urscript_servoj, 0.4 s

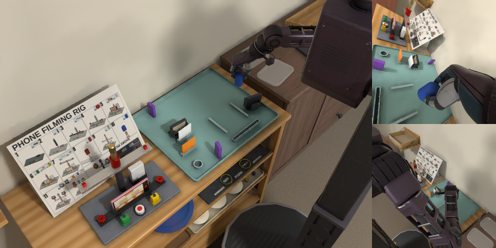R joints 8 42 -36 112 34 -54 7, 406 -134 245, 0 1 -100, 81 58 0, 14, tips 13 21 104, 12 57 105, 6 38 53, -8 36 47, -18 36 43. Torso joints 927. Base. Camera -126 779 1184, 43 -49 -76, -76 -65 -1
servoj([0.1395, 0.7292, -0.6339, 1.9524, 0.5902, -0.9433, 0.1178])
rq_move(210)
set_thumb([0.013, 0.021, 0.104])
set_index([0.012, 0.057, 0.105])
set_middle([0.006, 0.038, 0.053])
set_ring([-0.008, 0.036, 0.047])
set_little([-0.018, 0.036, 0.043])
set_torso([0.927])
set_base([0.000, 0.000, 0.0000])

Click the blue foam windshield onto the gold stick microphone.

servoj([0.1382, 0.7321, -0.6328, 1.9546, 0.5901, -0.9428, 0.1182])
rq_move(253)
set_thumb([0.014, 0.038, 0.099])
set_index([0.015, 0.041, 0.100])
set_ring([-0.008, 0.035, 0.047])
set_little([-0.018, 0.036, 0.042])
set_base([0.018, 0.092, 0.2164])
